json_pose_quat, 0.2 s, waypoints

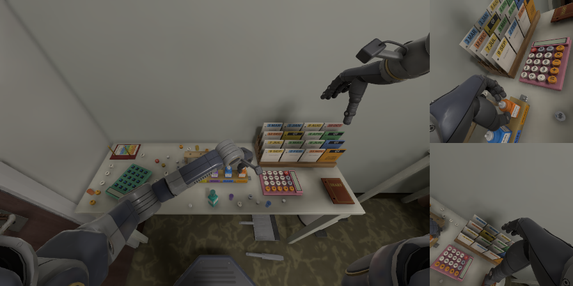R 484 -343 434, 0 0 -100, 100 0 0, 96, tips 15 -12 123, 21 106 124, 4 106 125, -13 107 122, -28 104 102. L 499 -128 97, -1 0 -100, -78 63 0, 31, tips 15 -24 124, 23 -70 126, 6 -70 125, -10 -40 66, -22 -39 60. Base. Head 0 48. Camera 113 -2 694, 67 0 -74, 0 -100 0
{"right": {"position": [0.484, -0.343, 0.434], "rotation": [0.002, -0.707, -0.707, -0.001], "gripper": 0.096, "thumb": [0.015, -0.012, 0.123], "index": [0.021, 0.106, 0.124], "middle": [0.004, 0.106, 0.125], "ring": [-0.013, 0.107, 0.122], "little": [-0.028, 0.104, 0.102]}, "left": {"position": [0.499, -0.128, 0.097], "rotation": [0.004, 0.431, -0.903, 0.001], "gripper": 0.031, "thumb": [0.015, -0.024, 0.124], "index": [0.023, -0.070, 0.126], "middle": [0.006, -0.070, 0.125], "ring": [-0.010, -0.040, 0.066], "little": [-0.022, -0.039, 0.060]}, "base": [0.000, 0.000, 0.000], "head": [0.001, 0.837]}

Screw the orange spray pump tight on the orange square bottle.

{"left": {"position": [0.500, -0.128, 0.096], "rotation": [0.001, 0.617, -0.787, 0.000], "gripper": 0.032, "thumb": [0.015, -0.023, 0.124], "little": [-0.021, -0.039, 0.059]}, "head": [-0.001, 0.837]}
